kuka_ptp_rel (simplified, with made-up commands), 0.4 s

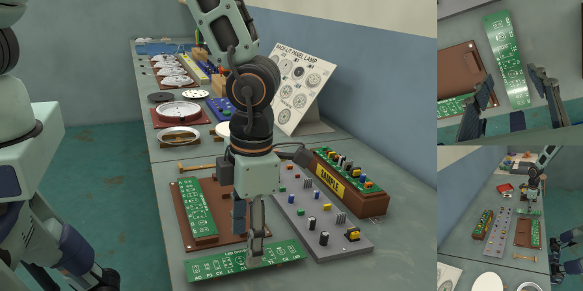R joints 18 39 -6 113 8 28 -32, 443 -170 64, 0 1 -100, 5 -100 -1, 70. Torso joints 401. Base. Camera 305 -591 467, 18 88 -45, 98 -20 0

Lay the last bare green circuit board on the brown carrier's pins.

PTP_REL {A1 0.49, A2 0.53, A3 0.25, A4 -0.47, A5 0.09, A6 0.16, A7 -0.60}
